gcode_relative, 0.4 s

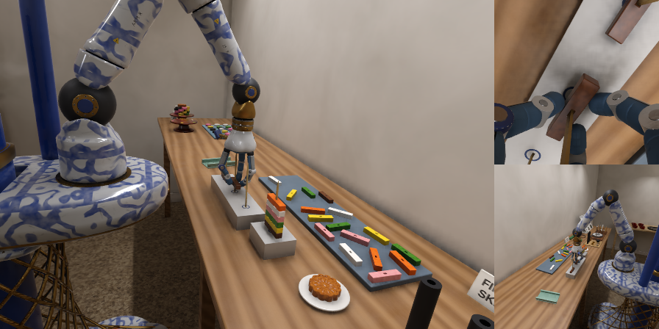R 422 18 77, -3 0 -100, 100 2 -3, 25, tips 0 -21 147, 17 11 146, -18 10 146. Base. Camera 168 -730 383, 34 89 -31, 94 -33 7

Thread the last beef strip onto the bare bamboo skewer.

G91 G1 X0.0 Y-0.4 Z55.3 A-0.3 B-0.4 C0.0 S34.0
M100 (thumb) 0.0 -4.1 -1.0
M100 (index) 3.0 1.0 -0.1
M100 (middle) -2.0 2.0 0.0
